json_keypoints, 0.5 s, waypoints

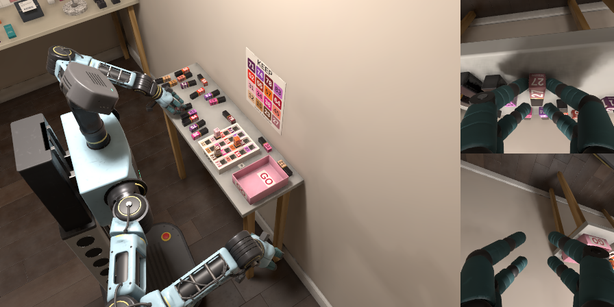R 373 -432 187, 41 22 -88, -48 88 0, 27, tips 19 -22 131, 19 21 131, -19 21 131, -19 -21 131. L 388 394 27, 59 0 -81, 0 100 0, 18, tips 19 17 131, 19 -17 131, -19 -16 131, -19 16 131. Base. Camera 123 -836 1228, 23 58 -78, 91 -42 -4
{"right": {"points": [323.9, -458.5, 292.6, 384.4, -452.3, 186.5, 362.1, -411.1, 186.5], "thumb": [18.6, -21.5, 131.1], "index": [18.6, 21.5, 131.4], "middle": [-18.6, 21.5, 131.4], "ring": [-18.6, -21.5, 131.4]}, "left": {"points": [317.9, 395.0, 123.8, 388.5, 413.5, 26.7, 388.3, 375.5, 26.8], "thumb": [18.6, 17.1, 131.2], "index": [18.6, -17.2, 131.3], "middle": [-18.6, -16.0, 130.9], "ring": [-18.6, 16.0, 131.1]}, "base": [0.0, 0.0, 0.000]}

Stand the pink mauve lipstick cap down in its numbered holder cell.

{"right": {"points": [323.8, -458.6, 292.6, 384.2, -452.4, 186.5, 361.9, -411.2, 186.6], "thumb": [18.6, -21.5, 130.7], "index": [18.6, 21.4, 131.5], "middle": [-18.6, 21.4, 131.5], "ring": [-18.6, -21.4, 131.5]}, "left": {"points": [318.0, 395.0, 123.7, 388.5, 411.5, 26.6, 388.4, 377.7, 26.7], "thumb": [18.6, 15.0, 130.2], "index": [18.6, -14.2, 130.3], "middle": [-18.6, -15.0, 129.9], "ring": [-18.6, 14.7, 130.3]}}
